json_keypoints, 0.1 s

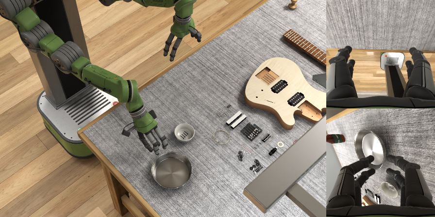R 799 -103 81, 59 0 -81, -81 0 -59, 28, tips 18 -22 147, 18 22 147, -18 22 147, -18 -22 147. L 570 238 193, 0 0 -100, 0 -100 0, 126, tips 18 74 147, 18 -74 147, -18 -74 147, -18 74 147. Camera 1434 -592 1523, -43 36 -83, 66 75 -2
{"right": {"points": [728.6, -102.6, 177.6, 818.4, -102.5, 94.6, 779.9, -102.6, 66.6], "thumb": [18.4, -21.8, 146.5], "index": [18.4, 21.8, 146.8], "middle": [-18.4, 21.8, 146.8], "ring": [-18.4, -21.9, 146.8]}, "left": {"points": [569.7, 238.0, 312.6, 570.0, 165.0, 192.6, 570.1, 311.1, 192.6], "thumb": [18.4, 74.0, 146.6], "index": [18.4, -74.1, 146.5], "middle": [-18.4, -74.1, 146.5], "ring": [-18.4, 74.1, 146.5]}}

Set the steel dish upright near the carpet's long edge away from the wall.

{"right": {"points": [729.7, -103.7, 174.1, 819.5, -103.7, 91.1, 780.9, -103.8, 63.0], "thumb": [18.4, -22.0, 146.6], "index": [18.4, 22.2, 146.9], "middle": [-18.4, 22.2, 146.9], "ring": [-18.4, -22.3, 146.9]}, "left": {"points": [569.5, 237.8, 312.6, 569.9, 164.8, 192.5, 570.0, 310.9, 192.6]}}
